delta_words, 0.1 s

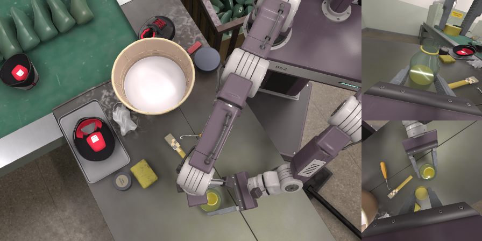R 29 1014 97, 1 100 0, 18 0 -98, 36. L 82 1139 68, -88 43 -22, -24 0 97, 70. Camera 1192, -1 96 28, 100 1 0

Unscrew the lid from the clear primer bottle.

R left 21 down 20 away 13 cw 22 close 36 L right 0 close 10
